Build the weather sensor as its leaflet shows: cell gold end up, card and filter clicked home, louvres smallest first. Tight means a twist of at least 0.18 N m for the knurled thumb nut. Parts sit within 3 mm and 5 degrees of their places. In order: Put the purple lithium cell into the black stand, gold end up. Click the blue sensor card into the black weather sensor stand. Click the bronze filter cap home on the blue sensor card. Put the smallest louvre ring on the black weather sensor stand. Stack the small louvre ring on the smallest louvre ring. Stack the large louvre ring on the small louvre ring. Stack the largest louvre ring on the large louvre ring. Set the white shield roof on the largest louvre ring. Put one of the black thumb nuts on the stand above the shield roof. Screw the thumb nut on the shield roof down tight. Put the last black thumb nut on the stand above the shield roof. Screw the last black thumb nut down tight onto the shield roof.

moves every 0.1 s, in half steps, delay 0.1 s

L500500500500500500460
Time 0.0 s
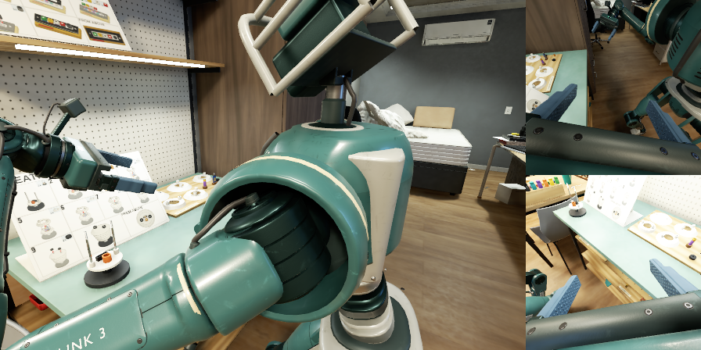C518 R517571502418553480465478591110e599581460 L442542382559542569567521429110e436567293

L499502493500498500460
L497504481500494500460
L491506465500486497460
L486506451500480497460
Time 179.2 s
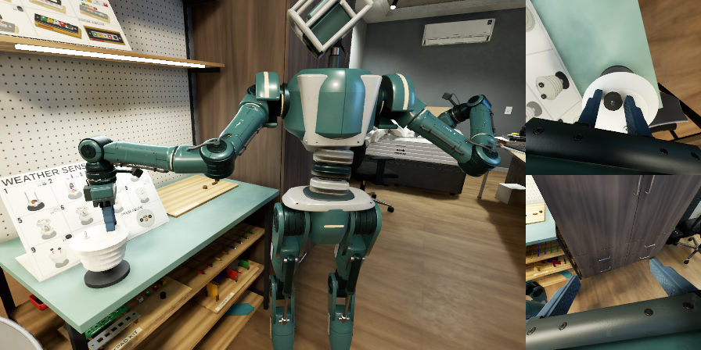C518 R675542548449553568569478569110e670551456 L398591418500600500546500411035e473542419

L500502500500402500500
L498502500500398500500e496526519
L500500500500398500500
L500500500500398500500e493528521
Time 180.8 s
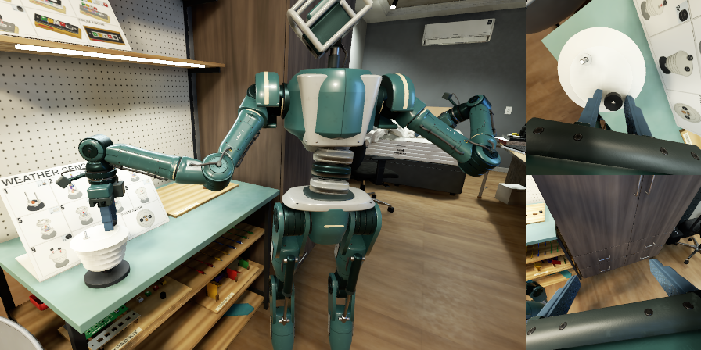C518 R675542548449553568569478569110e670551456 L398591418500600500463500593035e470554428

L500500500500398500500e500500500
L500500500500398500500e500498498
L500498500500398500500e500498500
L500500500500402500500e500498498
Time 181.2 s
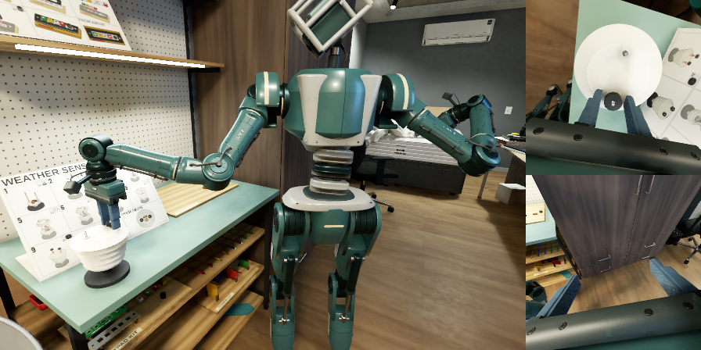C518 R675542548449553568569478569110e670551456 L398591418499600500409499541035e470554428

L500500500500434500500
L500500500500472498500e501496496
hold
hold
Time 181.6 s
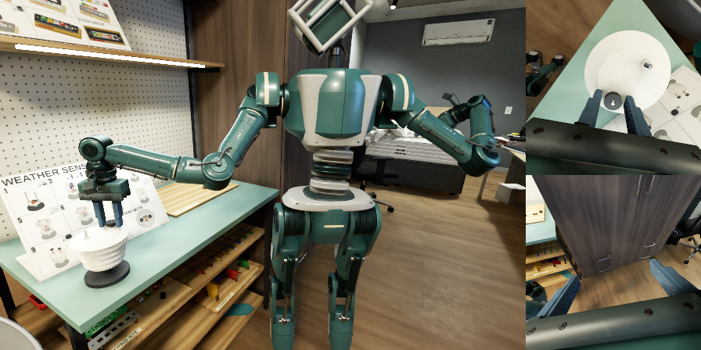C518 R675542548449553568569478569110e670551456 L398591418500600500400500502035e470554427

L500500500500502500465
hold
hold
hold
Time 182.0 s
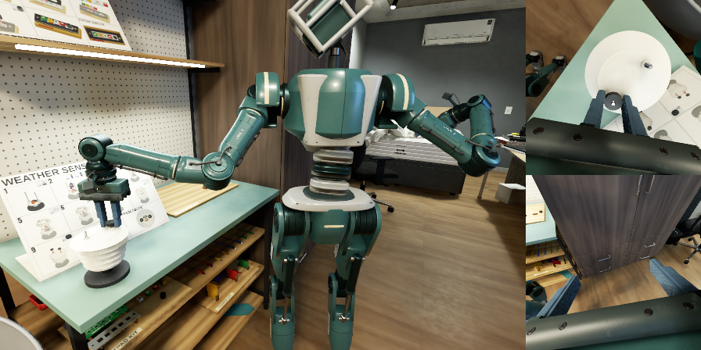C518 R675542548449553568569478569110e670551456 L398591418500600500400500502026e470553427

hold
L500500500500504502500
L500500500500510502500
L500502500
L500502500500504500500
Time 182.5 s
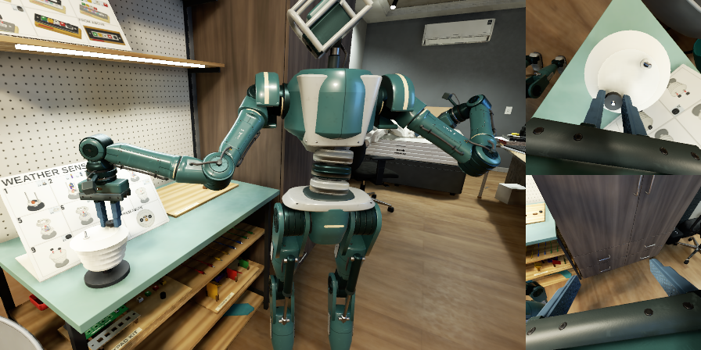C518 R675542548449553568569478569110e670551456 L398591418499600500400499505026e471553427

L500504500
L500506500
hold
L500508500
L500510500
L500512500500502500500
L500512500500520498500
L500512500500544498500
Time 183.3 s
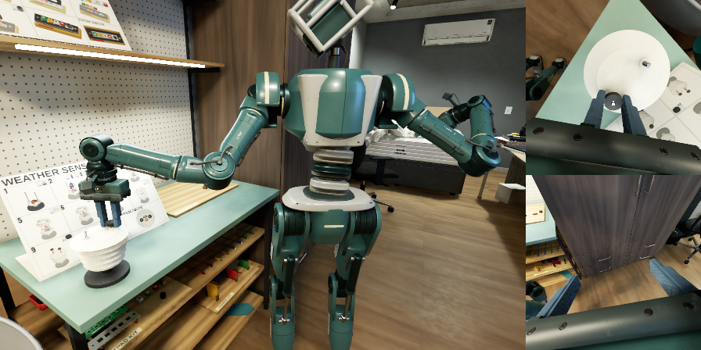C518 R675542548449553568569478569110e670551456 L398591418499600500400499507026e471553426

L500510500500550500500
L500508498502544500500
L500508498500534500500
L500506498500524500500e502500500
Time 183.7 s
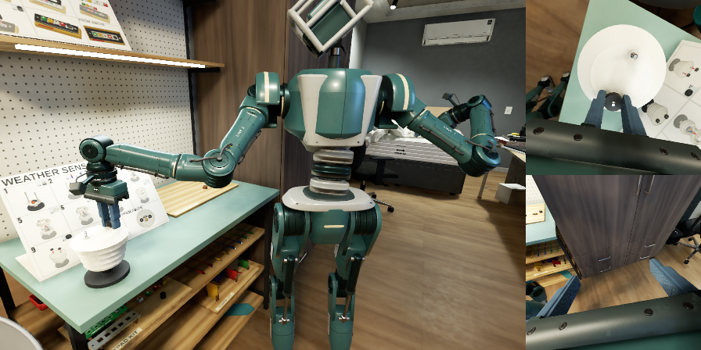C518 R675542548449553568569478569110e670551456 L398591418500600500408499539025e472550424

L500506500500518500500
hold
hold
L500500500500500500500
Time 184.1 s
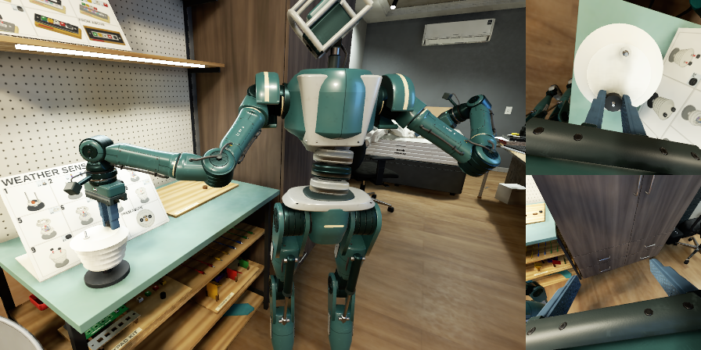C518 R675542548449553568569478569110e670551456 L398591418499600500413499550024e472550424

hold
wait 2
L500500500500500500511
hold
hold
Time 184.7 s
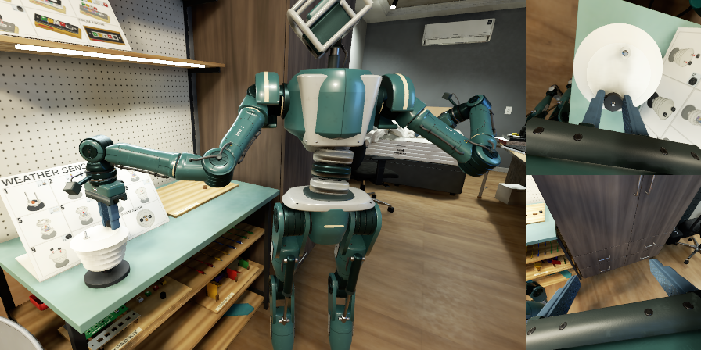C518 R675542548449553568569478569110e670551456 L398591418499600500413499550033e472550424

hold
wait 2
L500496500
L500494500500498500500
L500496500500492500500
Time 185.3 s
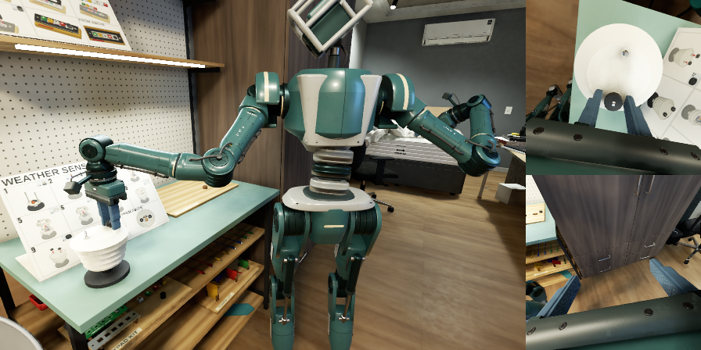C518 R675542548449553568569478569110e670551456 L398591418499600500413499550035e472550424

L500498500500466500500
L500500500500434500500
L498500500500414500500e491522521
L500498500500408500500
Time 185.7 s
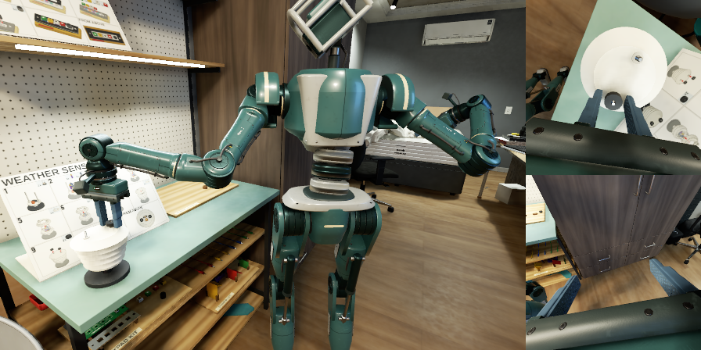C518 R675542548449553568569478569110e670551456 L398591418499600500401499517035e471551425

L500498500500408500500e495510509
L500498500500408498500e498498498
L500496500500408498500e498498500
L500498500500408500500e498500502
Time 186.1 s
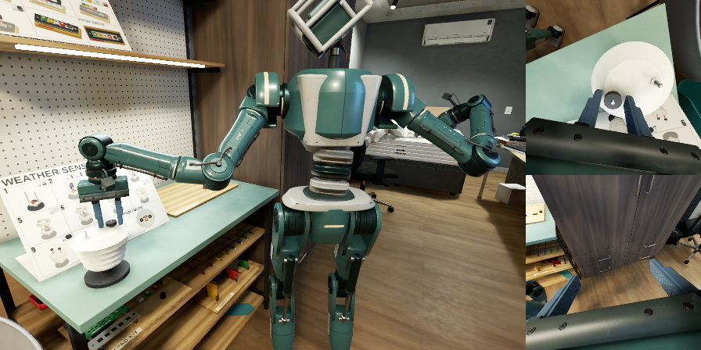C518 R675542548449553568569478569110e670551456 L398590418500600500414500449035e470554427

L500500500500432500500e502498498
L500500500500470500500
hold
hold
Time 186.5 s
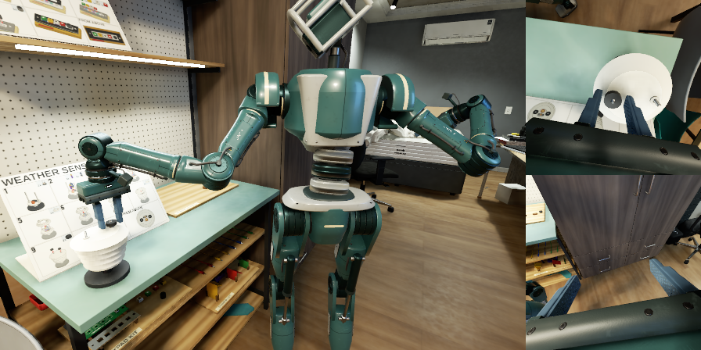C518 R675542548449553568569478569110e670551456 L398590418500600500440500420035e470554427

L500500500500500500465
hold
hold
hold
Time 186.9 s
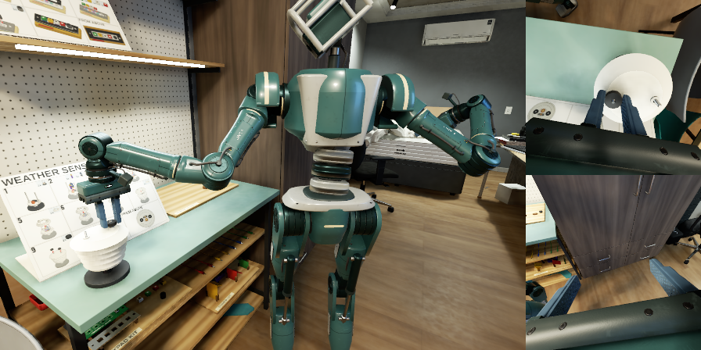C518 R675542548449553568569478569110e670551456 L398590418500600500441500420025e470554427

hold
L500500498500504500500
L500500498500510500500
L498500500500510500500
L498502500
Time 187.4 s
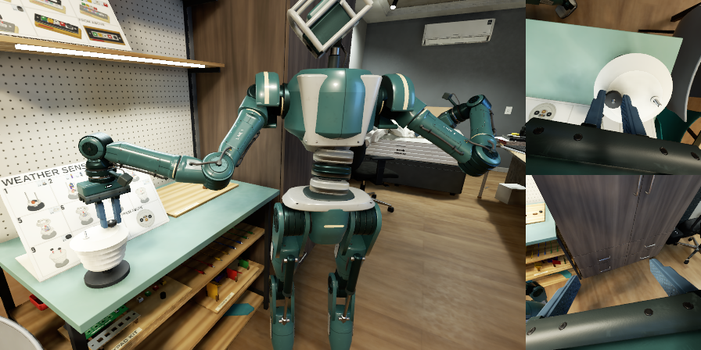C518 R675542548449553568569478569110e670551456 L399590418500600500438500421025e470554427

hold
hold
L496504501
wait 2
L496506502
hold
L496508501
L496510501
hold
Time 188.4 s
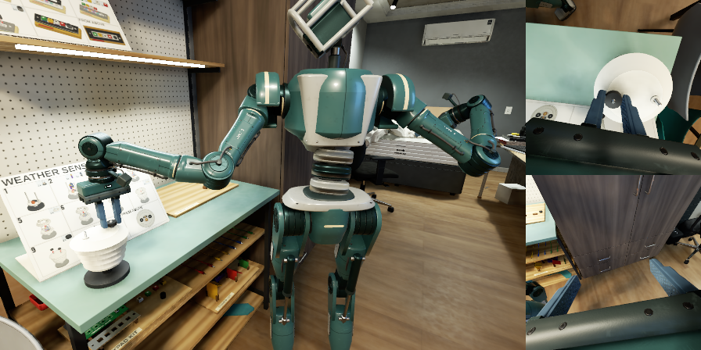C518 R675542548449553568569478569110e670551456 L399590418500600500437500422025e470553427

L496512502500518500500
L496512502500542502500
L498510500500550502500
L498508500500546500500
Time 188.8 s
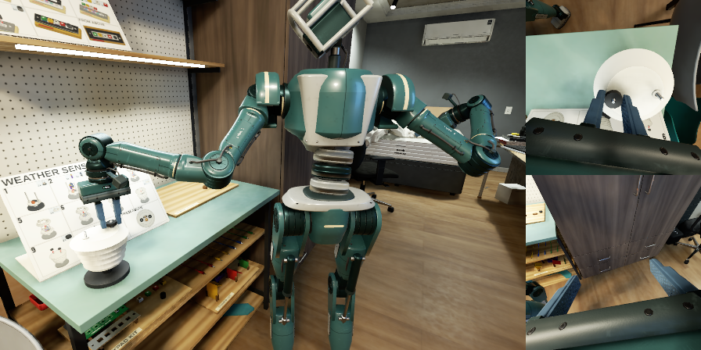C518 R675542548449553568569478569110e670551456 L398590418500600500424499436027e471552426

L500508498500534500500
L500506498500520500500
L500506498500510500500
L500506498500508500500
